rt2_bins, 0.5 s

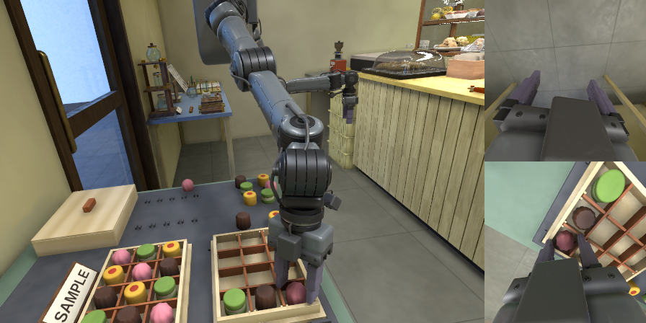R 241 -878 971, -6 -10 -99, -86 50 0, 48. L 541 286 939, 0 0 -100, 0 -100 0, 94. Base. Camera 231 -1260 1369, -16 91 -39, 99 14 -8

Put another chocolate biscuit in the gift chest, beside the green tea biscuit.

0 115 151 150 128 128 128 125 128 128 128 128 128 128 0 128 128 128
